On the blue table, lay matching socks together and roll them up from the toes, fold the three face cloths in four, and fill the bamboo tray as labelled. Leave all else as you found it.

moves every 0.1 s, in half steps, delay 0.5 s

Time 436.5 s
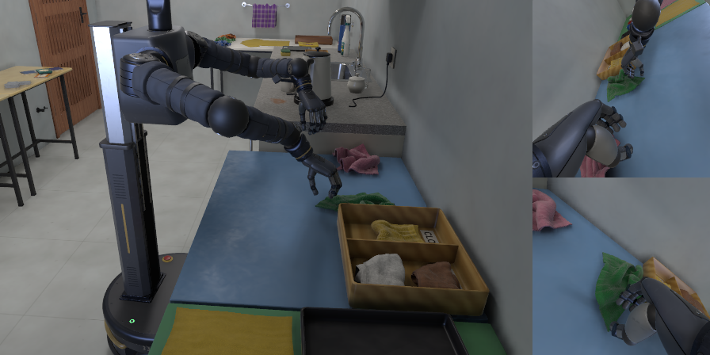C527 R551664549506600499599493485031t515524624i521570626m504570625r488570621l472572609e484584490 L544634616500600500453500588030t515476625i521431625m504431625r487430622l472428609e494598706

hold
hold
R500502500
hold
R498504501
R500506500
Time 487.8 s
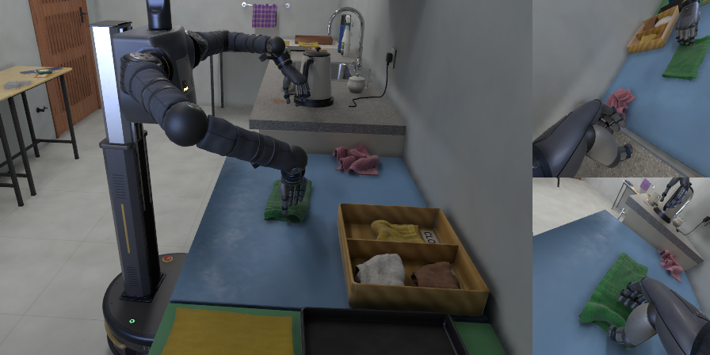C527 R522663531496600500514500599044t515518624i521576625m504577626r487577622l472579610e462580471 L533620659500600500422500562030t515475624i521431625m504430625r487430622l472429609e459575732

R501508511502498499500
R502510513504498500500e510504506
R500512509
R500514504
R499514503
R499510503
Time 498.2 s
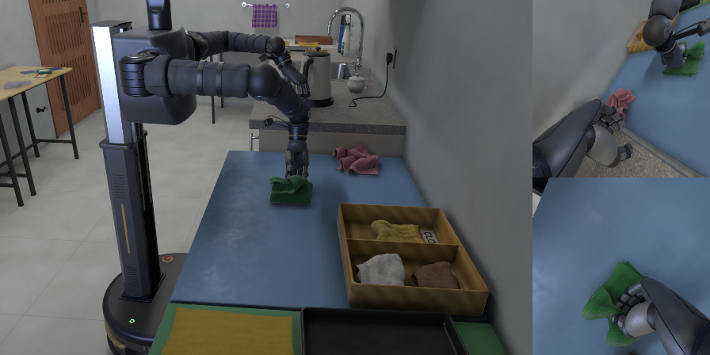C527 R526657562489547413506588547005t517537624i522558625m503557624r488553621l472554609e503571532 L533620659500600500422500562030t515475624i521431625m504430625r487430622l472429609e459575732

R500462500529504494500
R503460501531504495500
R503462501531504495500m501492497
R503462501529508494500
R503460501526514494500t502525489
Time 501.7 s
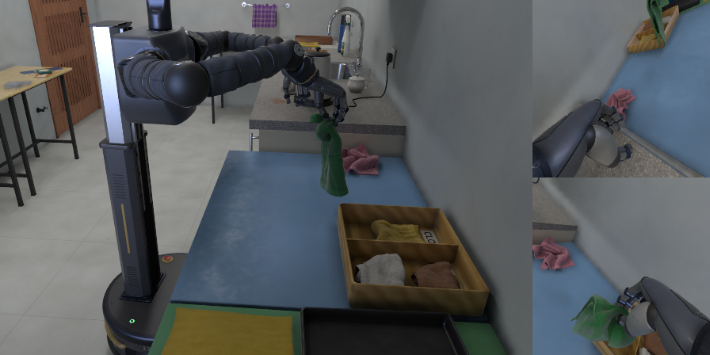C527 R551597534513599503598486517004t511542622i522560626m504561627r487553623l472553609e464559472 L533620659500600500422500562030t515475624i521431625m504430625r487430622l472429609e459575732

hold
hold
hold
R500500500
hold
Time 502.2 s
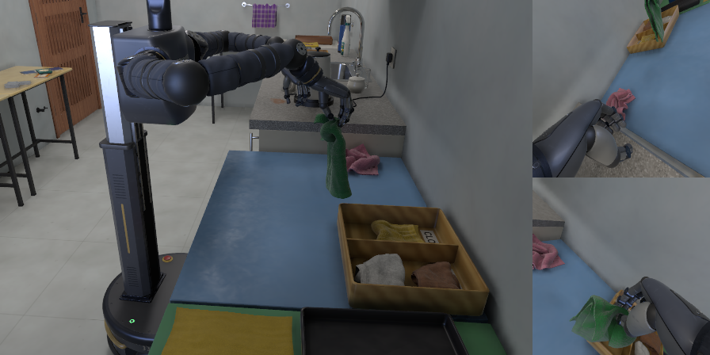C527 R553596532513599502598486513004t511542622i522559626m504561627r487554623l472553609e464558472 L533620659500600500422500562030t515475624i521431625m504430625r487430622l472429609e459575732

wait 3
R507496487499504498500
R517494476499508498500
R527492464501514497500
R534492456501516497500
R535492455499518498500
R536494457499518498500
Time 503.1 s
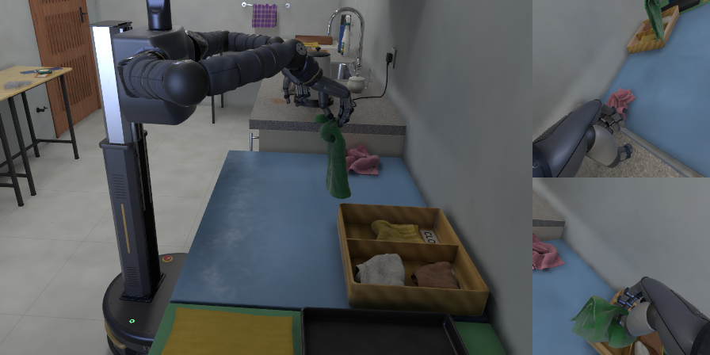C527 R554596530514599501598486511004t511542622i522559626m504561627r487554623l472553609e464559472 L533620659500600500422500562030t515475624i521431625m504430625r487430622l472429609e459575732

R537496459499518498500
R536498461500518496500
R535498464500518496500e514494511
R537500463499518498500
R538504465499516498500
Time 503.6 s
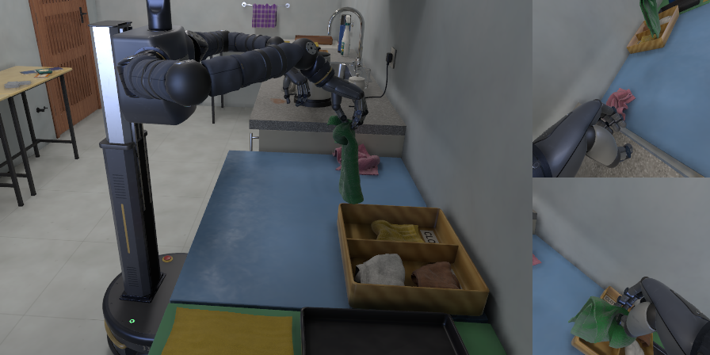C527 R563594519515599499599485496004t510542622i522559626m504561627r487554623l472553609e465559473 L533620659500600500422500562030t515475624i521431625m504430625r487430622l472429609e459575732

R539512467499514498500
R541524470499514498500i498483493
R539536471499512498500
R528544481500510500500r501493497
R519544488
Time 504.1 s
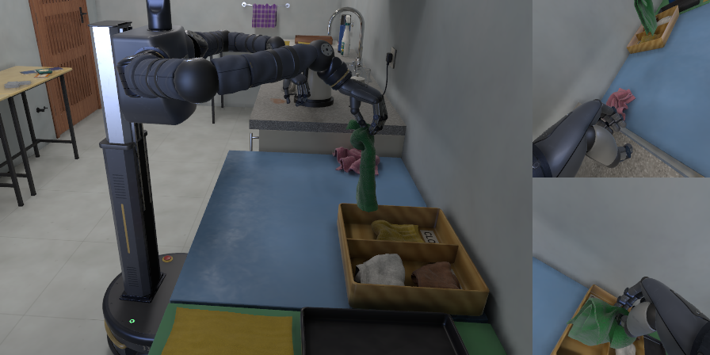C527 R573595509517599497597483482003t509542622i522558626m504561627r487554623l472553609e470558476 L533620659500600500422500562030t515475624i521431625m504430625r487430622l472429609e459575732

R509540495499504498500
R504530498e506506504
R500518500r501495498
hold
hold
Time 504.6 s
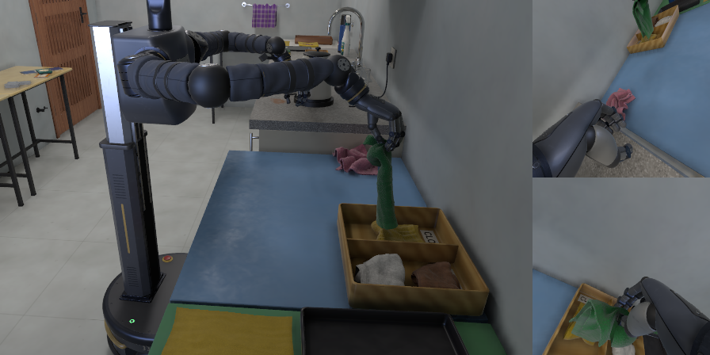C527 R582605503517599495595483472003t509541622i522558626m504562627r487553623l472553609e476563480 L533620659500600500422500562030t515475624i521431625m504430625r487430622l472429609e459575732

hold
R508500498
R517502498499500498500
R526506498499498494500
R532508497498498492500
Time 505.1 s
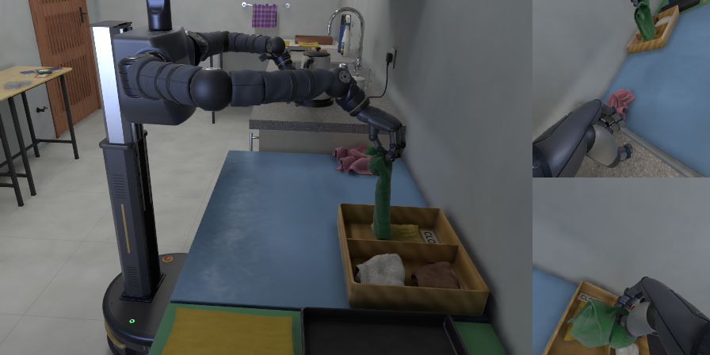C527 R582609503517598495594482472003t509541622i522558626m504562627r488552623l472553609e476564480 L533620659500600500422500562030t515475624i521431625m504430625r487430622l472429609e459575732

R536510495498498492500
R534512496498498492500
R530516493497496490500
R529518496496496488500
R529522494496496488500
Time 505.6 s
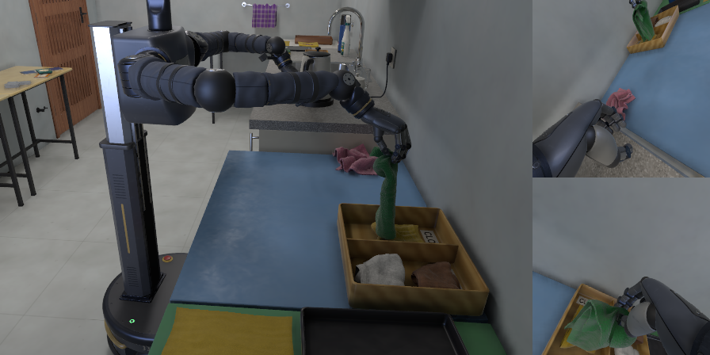C527 R588610502521598494594479473003t509541622i522558626m504562627r488552623l472553609e479565483 L533620659500600500422500562030t515475624i521431625m504430625r487430622l472429609e459575732

R527524495496496488500
R525526496498496487500i498483493
R527526495498496487500
R527528495497496490500
R525528496498496492500
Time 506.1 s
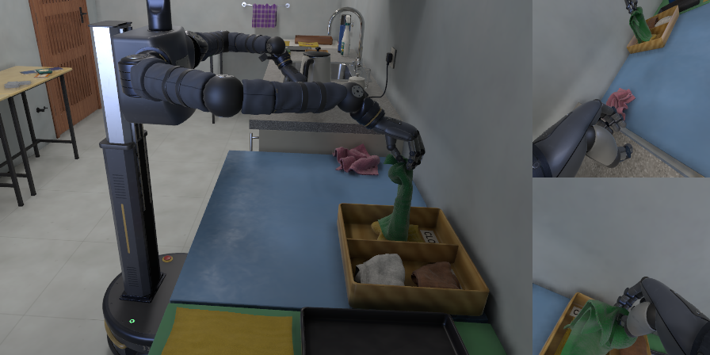C527 R597614501529595493593470477003t509542622i522558626m504562627r488552623l472553609e483570487 L533620659500600500422500562030t515475624i521431625m504430625r487430622l472429609e459575732

R524526494498496492500r500496498e512514519
R523528497498496492500
R522528495499496489500
R521530496498494492500
R518522495499496494500
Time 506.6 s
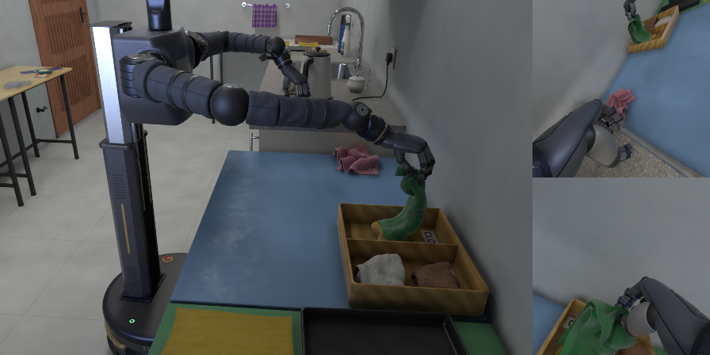C527 R604622500538592492590461482003t509542622i521558626m504562627r488552623l472553609e486576491 L533620659500600500422500562030t515475624i521431625m504430625r487430622l472429609e459575732

R513518498499498494500
R506508499
hold
hold
hold
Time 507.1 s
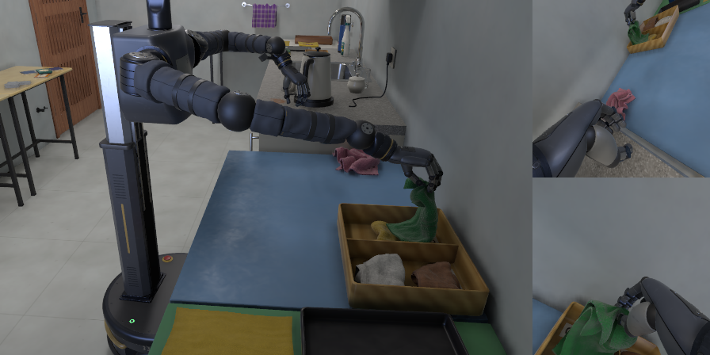C527 R610629499545589493588455486003t509542622i521559626m504562628r487552622l472553609e489581496 L533620659500600500422500562030t515475624i521431625m504430625r487430622l472429609e459574732

R494488501502500504500
R487472502502502508500
R480454501502504513500
R475442504503504514500
R473438505502502517500
R471438506502500517500e489450483 Le501500502
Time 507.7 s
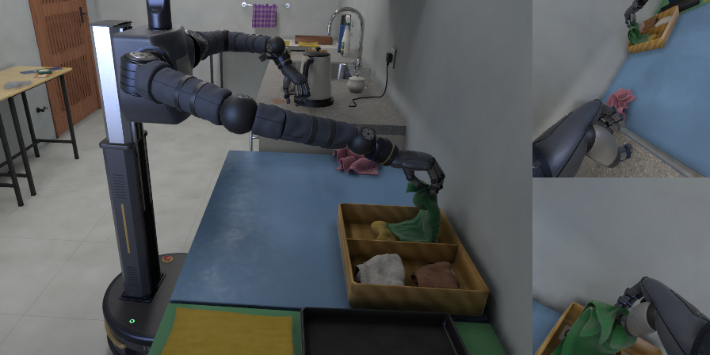C527 R611630499546589493588454486003t509542622i521559626m504562628r487552622l472553609e489581497 L533620659500600500422500562030t515475624i521431625m504430625r487430622l472429609e459574732

R470434507504496516500e487448484
R470432507504494516500m501487494
R471434508502494517500
R470440511503494514500
R466456513502490513500
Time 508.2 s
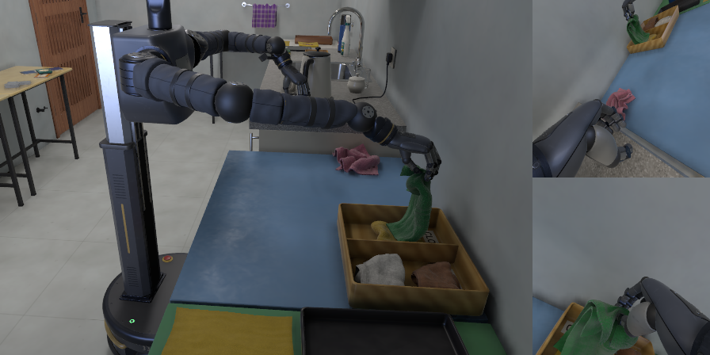C527 R605617500534594494592465484003t509542622i521558626m504562627r487551622l472553609e487570491 L533620659500600500422500562030t515475624i521431625m504430625r487430622l472429609e459574732

R463470516501486511500
R461480524501480506500
R457484531501476502500
R456486541500474500500
R456486550500474500500
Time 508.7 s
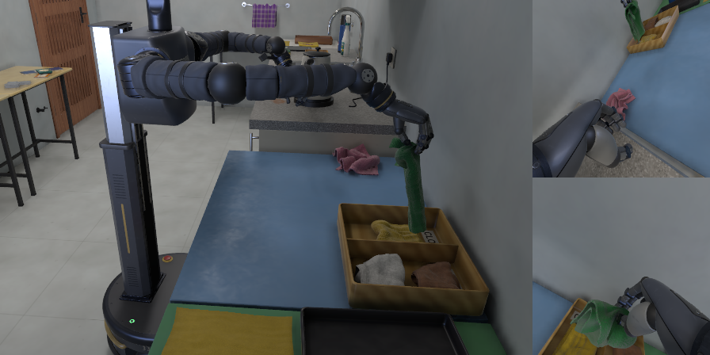C527 R596600502521598498597479488003t510542622i521558626m504561627r487551622l472553609e483561488 L533620659500600500422500562030t515475624i521431625m504430625r487430622l472429609e459575732

R454490555500474500500e476496479
R453492558500474500500e483494484
R456494559501474502500e485496488
R456496559501474502500
R458498555502474499500
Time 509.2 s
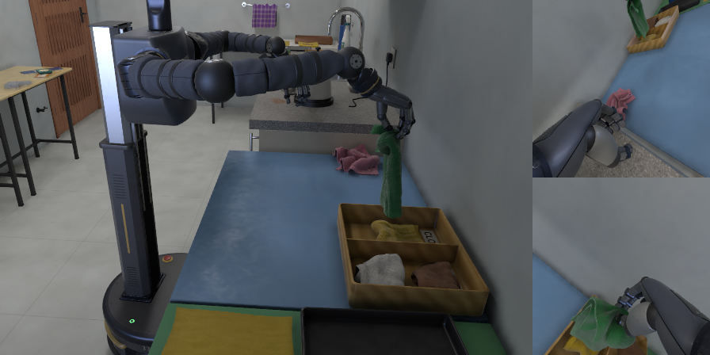C527 R584595511518598501598482509003t511541623i521558626m504561627r487550622l472553609e476560481 L533620659500600500422500562030t515475624i521431625m504430625r487430622l472429609e459575732

R459500552502472499500
R461502551501472502500
R461504551501474502500l500499500
R462508553502474499500
R463510555502474499500
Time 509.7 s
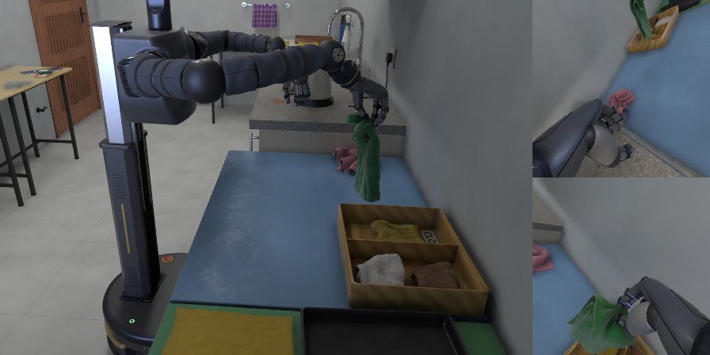C527 R572593527517598505593482532003t512541623i521559626m504560627r488549621l472553609e471559477 L533620659500600500422500562030t515475624i521431625m504430625r487430622l472429609e459574732

R465512554502472499500e504504503
R466514556502472499500
R465516554502474499500
R465516554502474499500
R465518554502472499500t504524489
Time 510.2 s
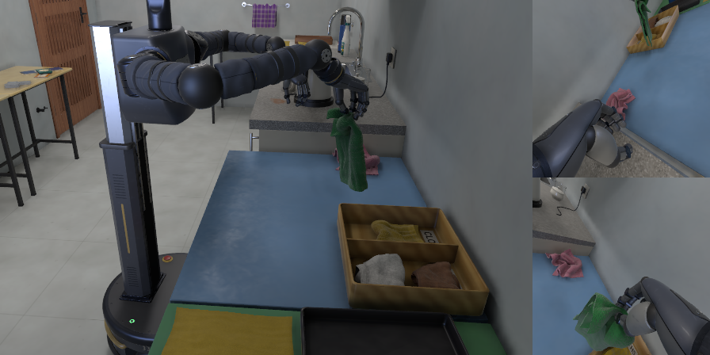C527 R561595542515598510582482555003t513542623i521559626m504560627r488548621l472552609e471562476 L533620659500600500422500562030t515475624i521431625m504430625r487430622l472429609e459574732

R465520554500472500500m500489495
R465520554500474500500
R466518551502474499500i499481493
R463520550502474499500r500499500
R464522548502476499500i500480492e512512510
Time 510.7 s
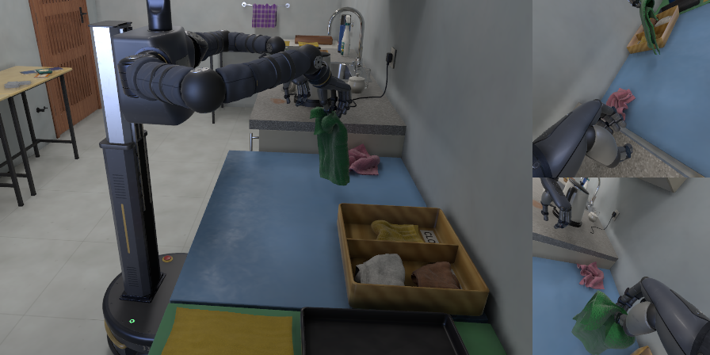C527 R551599557513598515565480573003t515542623i520560626m504559627r488548621l472552609e473565477 L533619659500600500422500562030t515475624i521431625m504430625r487430622l472429609e459575732

R464524548504478500500e512512510
R463526546506480499500
R463530546506480499500m501490495r500501500
R465532542504480498500
R473526534504484498500
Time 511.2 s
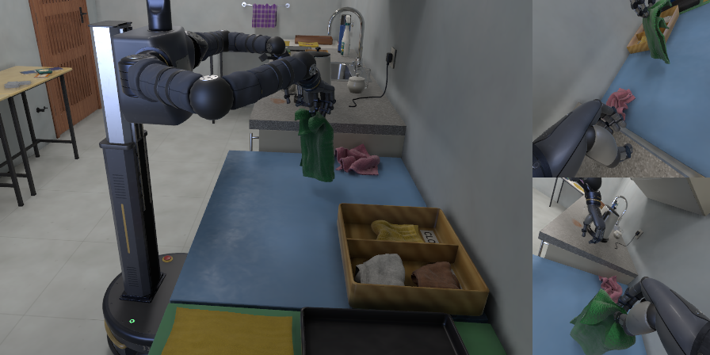C527 R541604571510598518545479587002t515542623i520560627m503559627r488548621l472552609e477569481 L533620659500600500422500562030t515475624i521431625m504430625r487430622l472429609e459575732

R479518524504490498500r500499499
R488510511
R496502502500498500500
hold
R500500500
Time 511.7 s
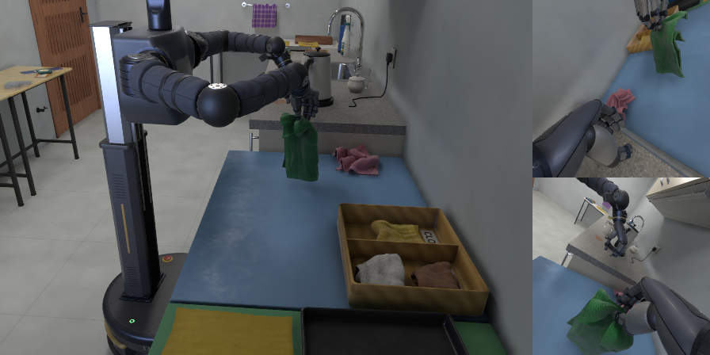C527 R531612584507597524527475593002t518542623i522560627m503557626r488548621l472552609e480575484 L533620659500600500422500562030t515475624i521431625m504430625r487430622l472429609e459575732

hold
hold
hold
hold
hold
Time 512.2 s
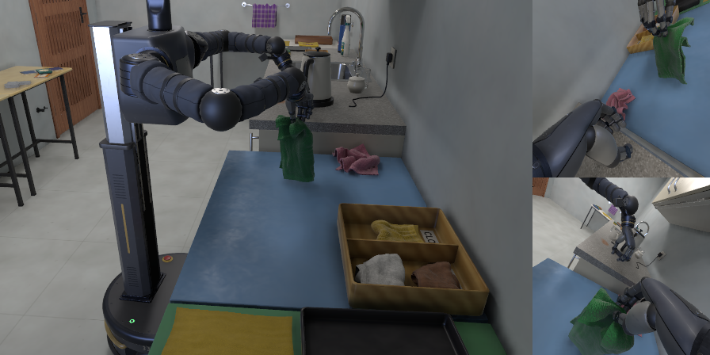C527 R529614586507597525524474594002t518542623i522560627m503557626r488547620l472552609e480576484 L533620659500600500422500562030t515475624i521431625m504430625r487430622l472429609e459575732

hold
hold
hold
hold
hold
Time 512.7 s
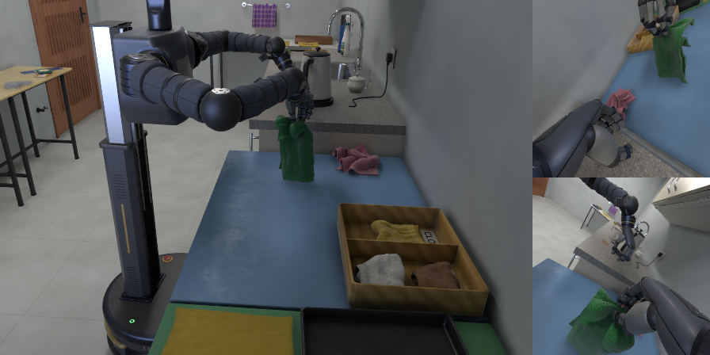C527 R529614586507597525524474594002t518542623i522560627m503557626r488547620l472552609e480576484 L533620659500600500422500562030t515475624i521431625m504430625r487430622l472429609e459575732

hold
hold
hold
hold
hold
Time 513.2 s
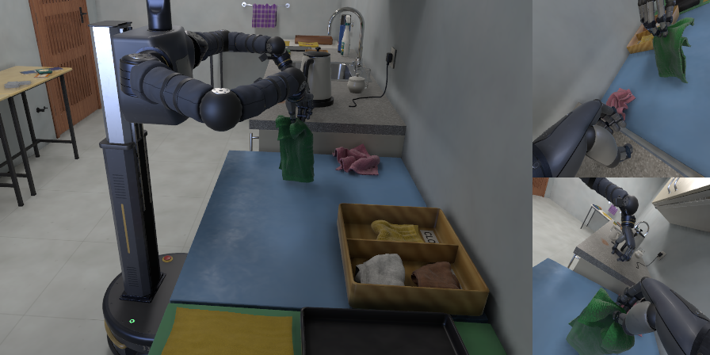C527 R529614586507597525524474594002t518542623i522560627m503557626r488547620l472552609e480576484 L533620659500600500422500562030t515475624i521431625m504430625r487430622l472429609e459575732

hold
hold
hold
hold
hold
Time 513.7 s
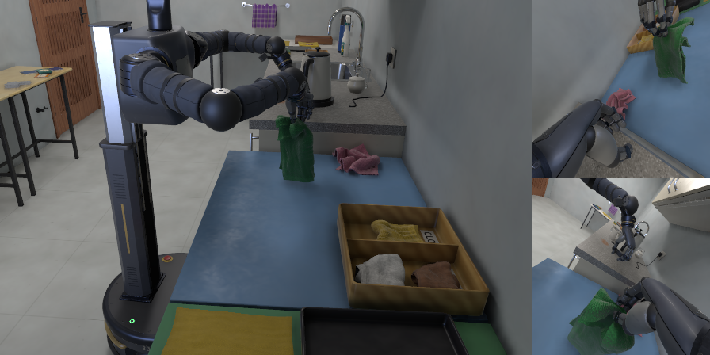C527 R529614586507597525524474594002t518542623i522560627m503557626r488547620l472552609e480576484 L533620659500600500422500562030t515475624i521431625m504430625r487430622l472429609e459575732

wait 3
R498504492500498500500
R497508481
R496514471501496502500
R493518463501494502500
R493522461500494500500
R493522461500494500500
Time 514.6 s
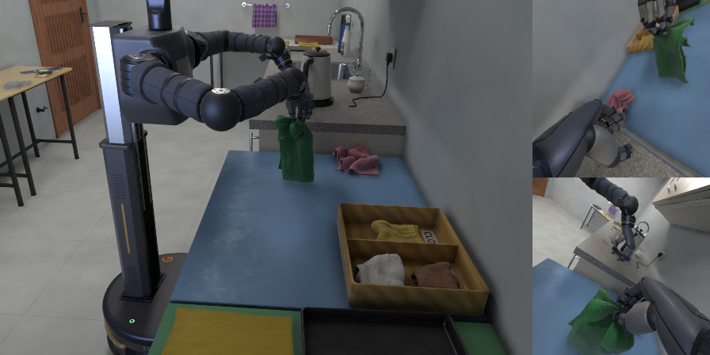C527 R529614586507597525524474594002t518542623i522560627m503557626r488547620l472552609e480576484 L533620659500600500422500562030t515475624i521431625m504430625r487430622l472429609e459575732

R494522462500496500500e478508484
R494524462500496500500
R493524461500494500500
R493524461500494500500
R494526462498496501500
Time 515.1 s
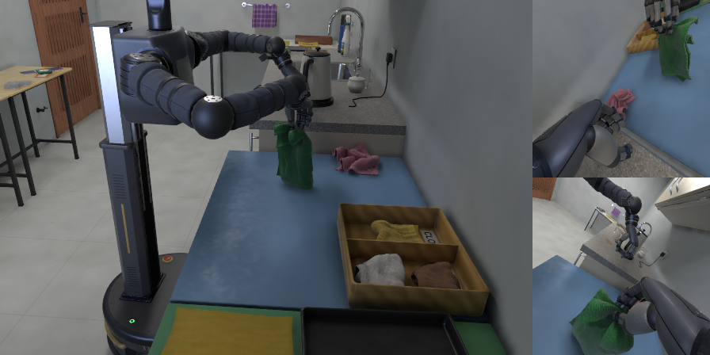C527 R528619576505597526520474595002t518542623i522560627m503557626r488547620l472552609e474581479 L533620659500600500422500562030t515475624i521431625m504430625r487430622l472429609e459575732

R495526464498496501500
R496526466
R494526467498498501500
R493528465
R493528465497498499500
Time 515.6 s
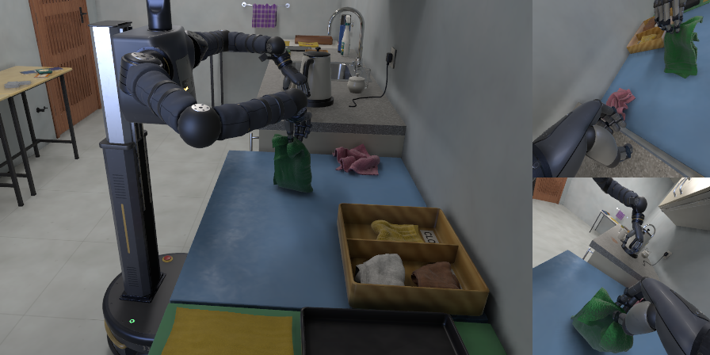C527 R526626565504597525516474595001t518542623i522560627m503557626r488547620l472552609e467584474 L533620659500600500422500562030t515475624i521431625m504430625r487430622l472429609e459574732

R493530465496498500500e485504492
R494530467e487500493
R495532469
R495532469498498501500
R495532469496498502500
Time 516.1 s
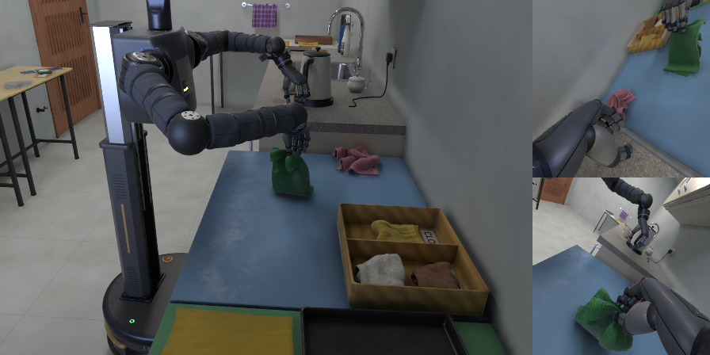C527 R525634556503597524514476596001t518542623i522560627m503557626r488547620l472552609e462587472 L533620659500600500422500562030t515475624i521431625m504430625r487430622l472429609e459574732

R496532471496500500500
R494532471496500500500
R495532473496500500500
R496534475494500501500
R496536475494498501500
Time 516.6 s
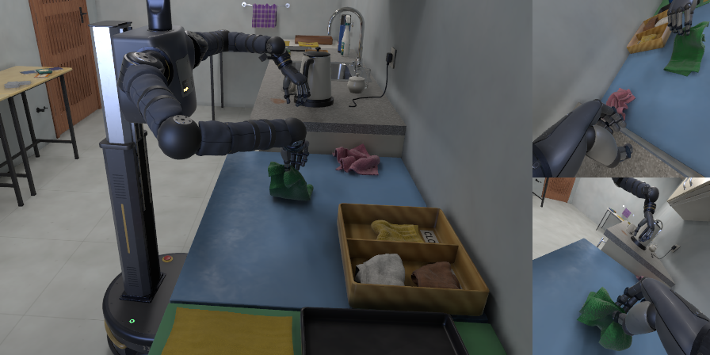C527 R523642548502598522513478597002t518542623i522560627m503557626r488547620l472552609e458588470 L533620659500600500422500562030t515475624i521431625m504430625r487430622l472429609e459575732

R496536475494498501500
R494538476494500501500
R494538476494500501500
R495536478494500501500e500500500
R498530483494500501500
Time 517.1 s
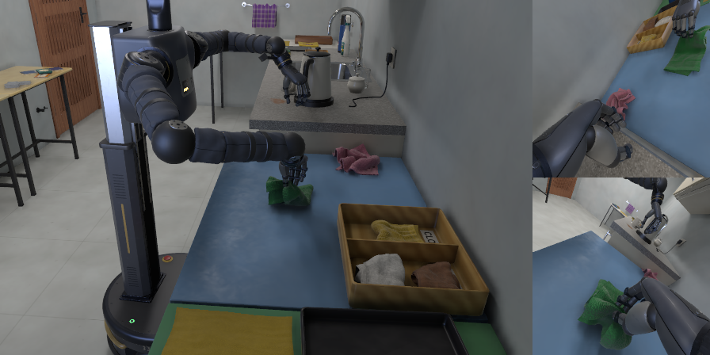C527 R522652539502599517513483598002t518542623i522560627m503557626r488547620l472552609e455591469 L533620659500600500422500562030t515475624i521431625m504430625r487430622l472429609e459575732

R501520488496500500500
R499512494
R499504498
hold
hold
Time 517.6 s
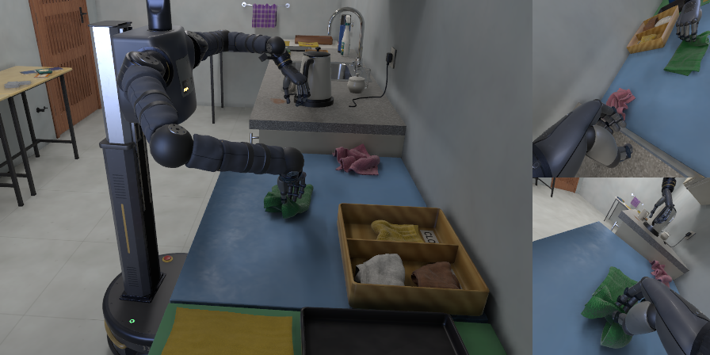C527 R521661533501599512513488598002t518542623i522560627m503557626r488547620l472552609e455592469 L533620659500600500422500562030t515475624i521431625m504430625r487430622l472429609e459575732

hold
hold
hold
hold
hold
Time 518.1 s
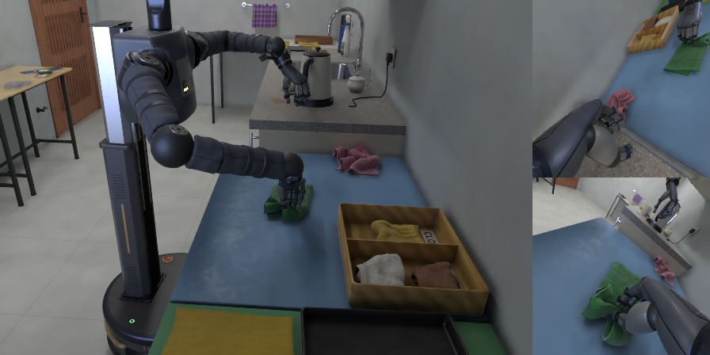C527 R521663532501599510513490599002t518542623i522560627m503557626r488547620l472552609e455593469 L533620659500600500422500562030t515475624i521431625m504430625r487430622l472429609e459575732

R499504498498500501500
R501508497
R500510496496500502500
R498512496
R500510496496500502500
R500510496
R499508498
R499506498
hold
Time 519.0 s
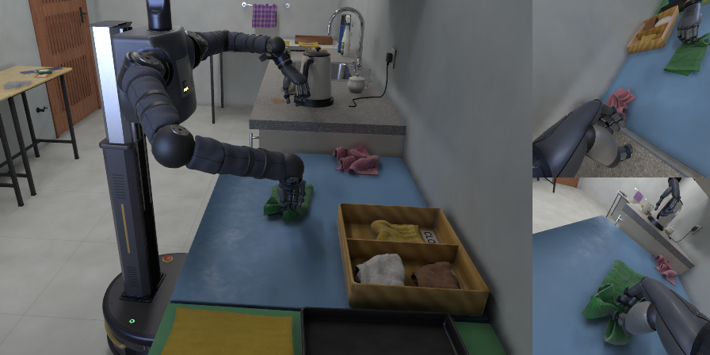C527 R521665531500600508514492599002t518542623i522560627m503557626r488547620l472552609e455593470 L533620659500600500422500562030t515475624i521431625m504430625r487430622l472429609e459575732

hold
R498504496498498501500
R498504492t499517492i498485494m501494497r500503501l500502500
R498504492496500502500t498502498i498494497m501500498r500510502l499507501
R497504490t497494501i499499499m501503500r500512502l500508500
R497504490t497487502i499504499m500508500r500515501l500511500
R499502489497498499500t497490501i499501499m500505500r500507500l500506500
